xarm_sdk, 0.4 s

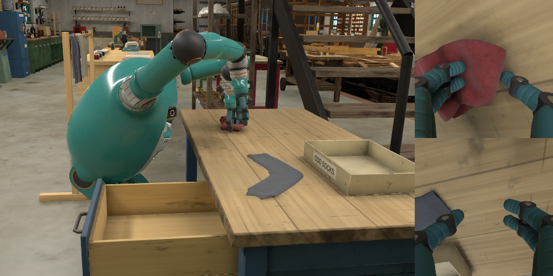R 447 -156 929, 16 4 -99, -11 99 3, 51, tips 0 -35 145, 12 33 146, -12 33 146. L 394 100 844, 5 24 -97, -21 -95 -24, 45, tips 0 31 145, 12 -31 147, -12 -32 147. Base. Camera 484 -1645 1240, -11 96 -25, 99 12 2
right.set_servo_cartesian([447.5, -155.6, 929.1, 178.4, 9.6, -174.2])
right.set_gripper_position(341)
right.move_thumb(0.0, -34.5, 145.5)
right.move_index(11.5, 32.9, 146.4)
right.move_middle(-11.5, 33.3, 146.3)
left.set_servo_cartesian([393.7, 100.1, 844.0, -166.0, 0.3, -12.4])
left.set_gripper_position(305)
left.move_thumb(0.0, 30.7, 145.4)
left.move_index(11.5, -30.8, 146.6)
left.move_middle(-11.5, -32.4, 146.6)
base.move(0.0, 0.0, 0.0)

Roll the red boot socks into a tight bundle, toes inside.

right.set_servo_cartesian([448.0, -155.4, 929.1, 178.5, 9.5, -174.2])
right.set_gripper_position(342)
right.move_thumb(0.0, -34.2, 145.4)
right.move_index(11.5, 32.5, 146.5)
right.move_middle(-11.5, 33.4, 146.2)
left.set_servo_cartesian([394.1, 102.0, 840.1, -165.5, 0.4, -12.3])
left.set_gripper_position(221)
left.move_thumb(0.0, 24.3, 146.0)
left.move_index(11.5, -23.4, 146.6)
left.move_middle(-11.5, -26.0, 146.7)
base.move(-0.1, 0.1, 0.0)
